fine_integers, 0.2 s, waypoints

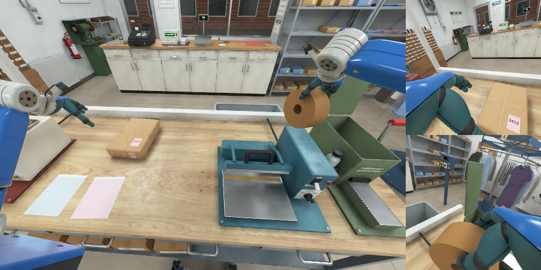R 666 -378 387, 41 11 -90, 25 -97 0, 54, tips 16 12 125, 21 80 125, 4 81 126. L 589 483 314, 33 -33 -88, -71 -70 -1, 96, tips 15 18 120, 21 -111 121, 4 -112 123. Base. Head 3 42. Camera 140 4 645, 74 4 -67, 5 -100 0
66639,-37790,38721,-29868,-3826,-6681,5354,1563,1186,12464,2115,8009,12548,424,8071,12569,58896,48275,31404,26621,-11218,6673,9600,1520,1794,11961,2107,-11126,12071,419,-11221,12259,0,0,0,519,7319

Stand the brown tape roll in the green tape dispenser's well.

66418,-37926,39017,-29857,-3819,-6703,3882,1916,5179,11366,2025,5414,12023,425,6581,12220,58732,48166,31539,26624,-11229,6692,9600,1521,1866,11973,2110,-11132,12067,424,-11180,12232,-20,-5835,2,523,7320
